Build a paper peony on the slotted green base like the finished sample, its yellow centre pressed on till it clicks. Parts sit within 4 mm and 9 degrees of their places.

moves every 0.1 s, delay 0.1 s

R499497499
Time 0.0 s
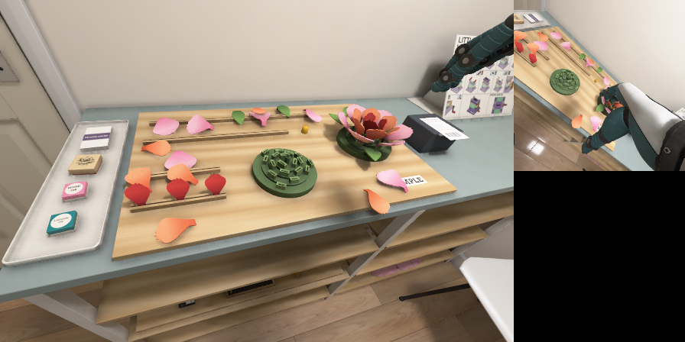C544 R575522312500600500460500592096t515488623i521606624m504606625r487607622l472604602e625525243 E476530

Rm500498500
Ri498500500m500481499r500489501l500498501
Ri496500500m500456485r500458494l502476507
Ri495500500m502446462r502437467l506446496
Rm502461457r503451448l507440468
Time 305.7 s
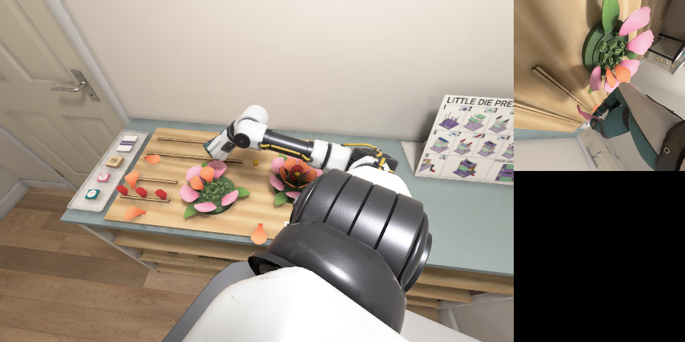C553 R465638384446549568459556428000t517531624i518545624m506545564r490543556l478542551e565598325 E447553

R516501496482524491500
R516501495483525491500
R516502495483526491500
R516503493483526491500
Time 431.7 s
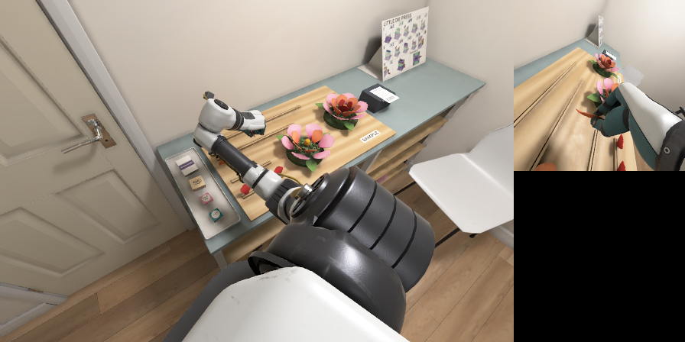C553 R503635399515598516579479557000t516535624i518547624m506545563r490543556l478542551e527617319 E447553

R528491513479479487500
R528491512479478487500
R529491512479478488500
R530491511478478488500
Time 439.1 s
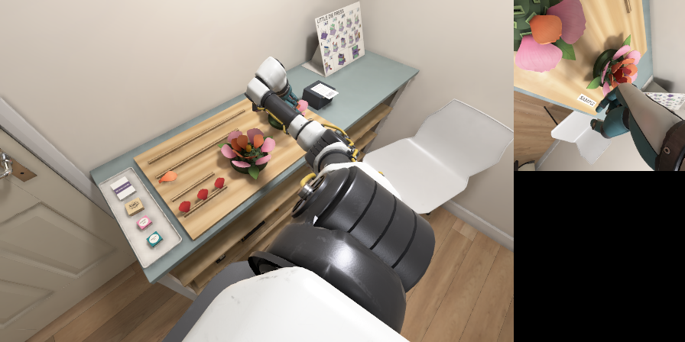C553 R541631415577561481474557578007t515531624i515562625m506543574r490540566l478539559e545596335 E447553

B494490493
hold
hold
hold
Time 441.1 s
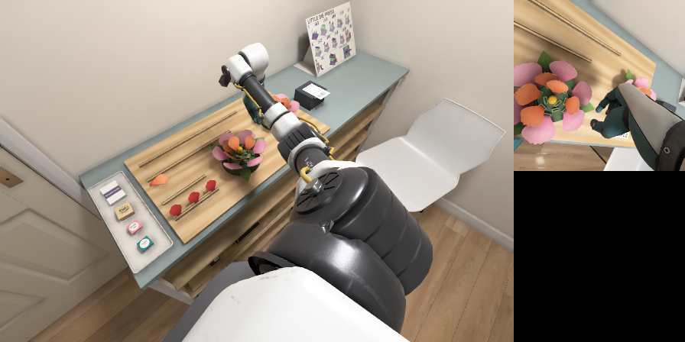C553 R496632409523587457463549579007t515531624i515562625m506543574r490540566l478539559e527595340 E447553

R453506493494508518500
R458513493494507516500
R475519495497505510500
R490520497
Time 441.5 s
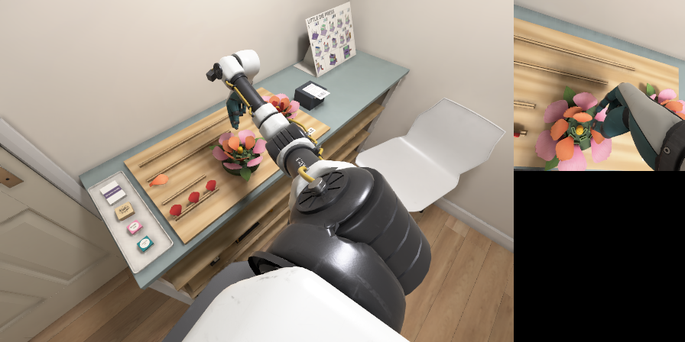C553 R479637407500586449460547579007t515531624i515562625m506543574r490540566l478539559e522596339 E447553

R500513498
hold
hold
hold
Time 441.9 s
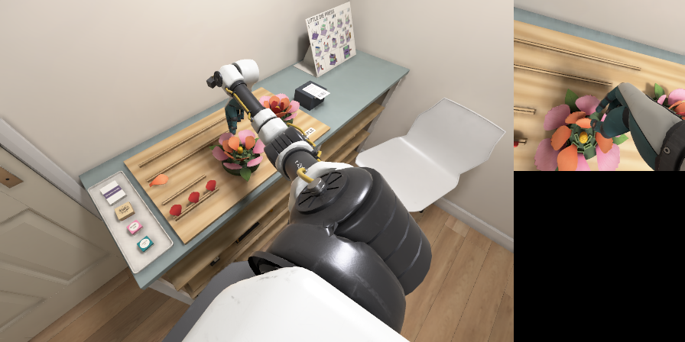C553 R479641406499586449461546579007t515531624i515562625m506543574r490540566l478539559e521597338 E447553

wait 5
R501498497500500498500
R501500495500499497500
R500502493
R501505492
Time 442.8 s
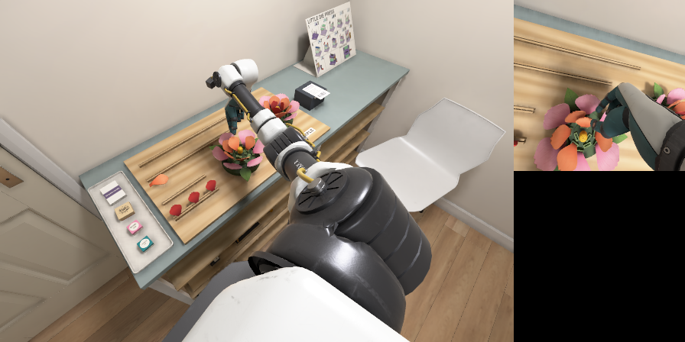C553 R479641406502586449461547579007t515531624i515562625m506543574r490540566l478539559e521598338 E447553

R502506491
R502505492
R502504493
R501503494
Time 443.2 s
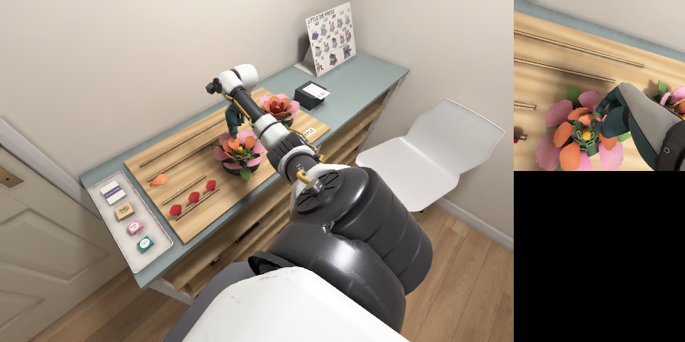C553 R480644403502586449461547579007t515531624i515562625m506543574r490540566l478539559e524600336 E447553

hold
hold
R500498498
Rt500505500i501496500
hold
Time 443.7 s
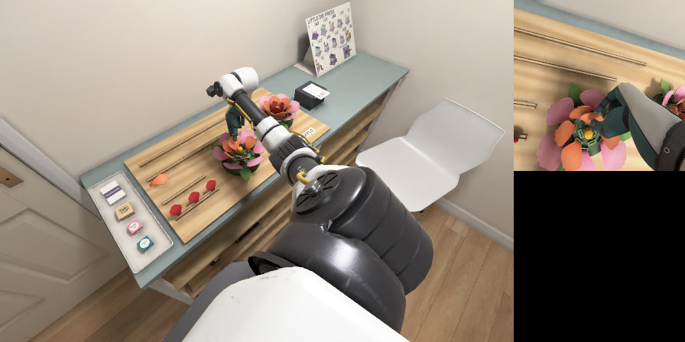C553 R480645402502586449461547579007t515531624i515562625m506543574r490540566l478539559e525601335 E447553

Rt500505500i500496500
Rt500504500i500496500
Rt500504500i500496500
Rt499504500i500496500
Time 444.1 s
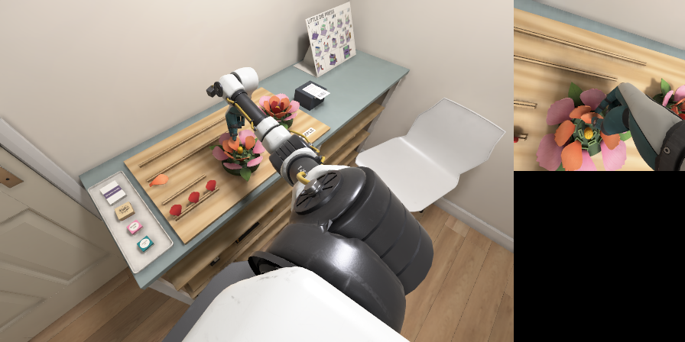C553 R480645402502586449461547579000t515538624i516557625m506543574r490540566l478539559e525601336 E447553

Rt499504500i500495500
Rt500502500
Rt501505498i501495498m500500499r500500499
Rt501509496i501492496m500500497r500500497l501500497
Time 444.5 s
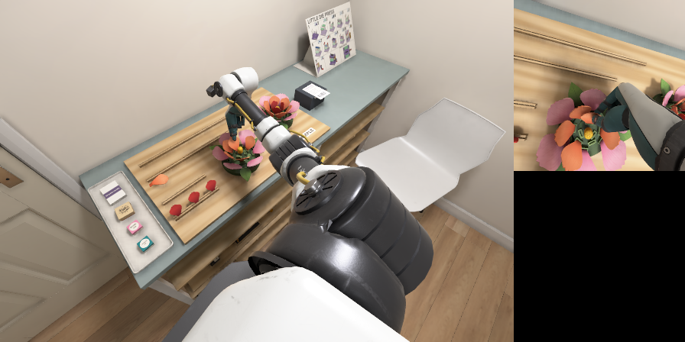C553 R480645402502586449461547579000t515539625i516554626m506543574r490540566l478539559e525601336 E447553

hold
Rt501510497i502491497m500500497r500500497
Rm500500497r500500497l501500498
Rt501509498m500500497r500500497l500500498
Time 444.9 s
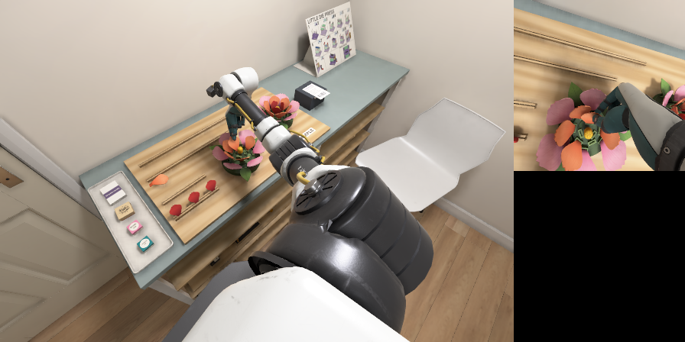C553 R480645402502586449461547579000t515541624i517554625m506544570r490540562l479539556e525601335 E447553

hold
Rm500500497r500500497l500500498
R501498498501500501500
R502497497503500502500m500500497r500501497l500501498
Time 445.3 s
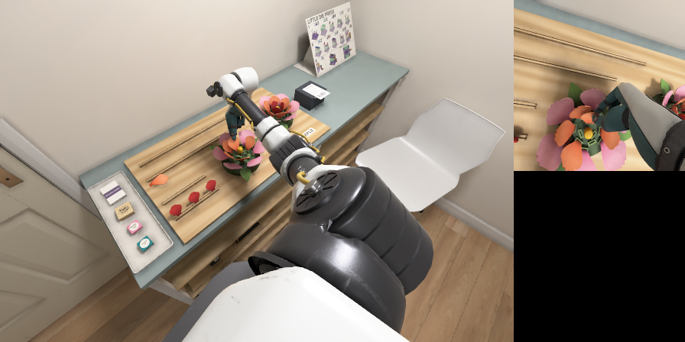C553 R480645402502586449461547579000t515541625i517554626m507544567r490540559l479539554e525601335 E447553

R503491496504500503500
R502481495504500503500m500501498l500501499
R503475494503500502500m500501498r499501499l500501499
R505475491
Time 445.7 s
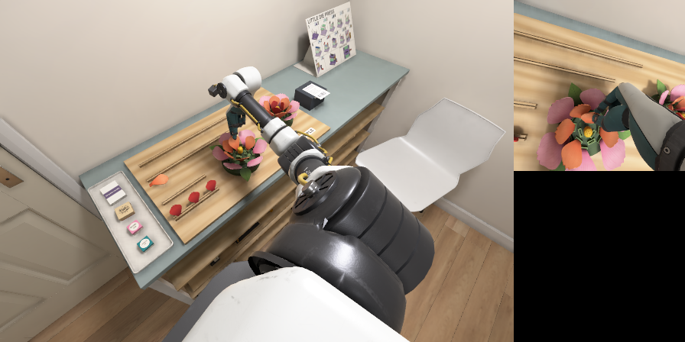C553 R481641401499589454459542581000t515541625i517554626m507544564r490541557l478541552e533601335 E447553

R504481491
R502490494r500502499l500501499
hold
hold
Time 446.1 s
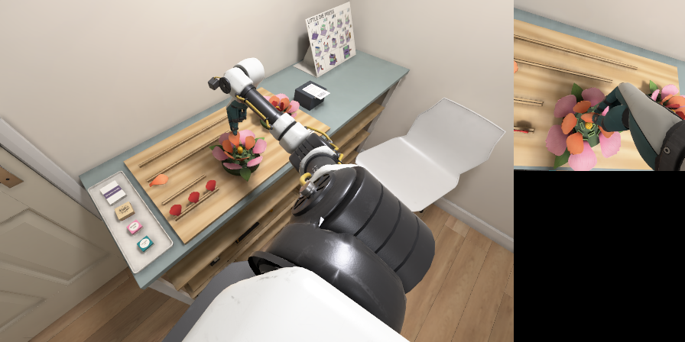C553 R482635399498589455459541582000t515541625i517554626m507545563r490543556l478542551e537599336 E447553

R500498499
hold
hold
R502491506500510500500
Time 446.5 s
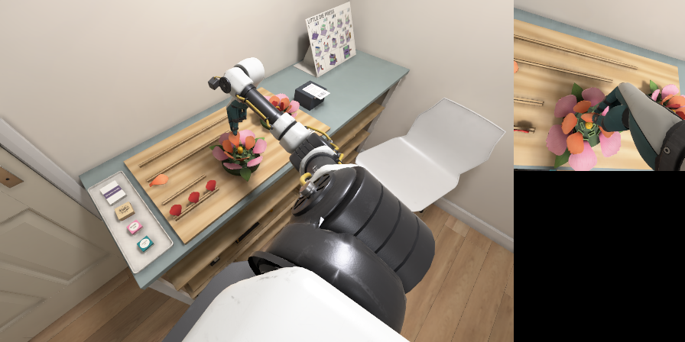C553 R482635399498589454459541581000t515541625i517554626m507545563r490543556l478542551e537599336 E447553

R504484513500520499500t502508497
R506484515499528497500
R507491512498531496500
R508505509497529497500
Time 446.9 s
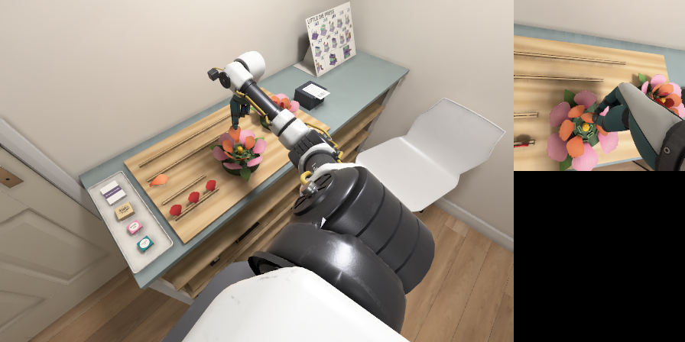C553 R483631404487589455485543589000t516541624i517554626m507545563r490543556l478542551e535598337 E447553

R507517507498524497500
R504525503499515498500
R501525500
R501515498
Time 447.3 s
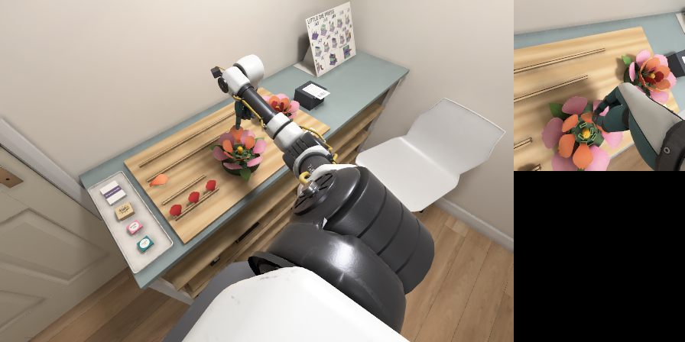C553 R485638407477588458513546588000t516541624i517553626m507545563r490543556l478542551e532601335 E447553

hold
hold
hold
hold
